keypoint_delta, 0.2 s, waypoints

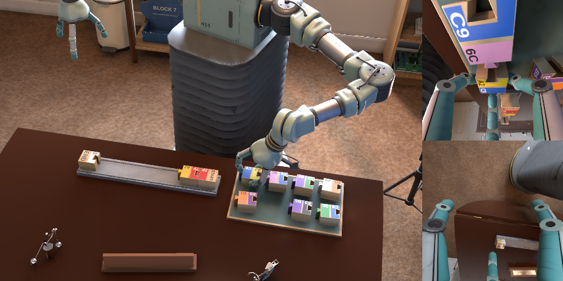R -413 971 1468, 0 100 0, 85 0 -52, 142, tips 0 -82 147, 71 41 147, -71 41 147. L 115 1195 1109, -39 91 12, 19 20 -96, 47, tips 0 33 146, 28 -18 146, -24 -14 145. Base. Camera 1238, 0 69 72, 100 0 0

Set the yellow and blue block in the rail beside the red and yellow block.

R500500500 L500483500498497514503503486t500488497i485513494m510506496 B500500500
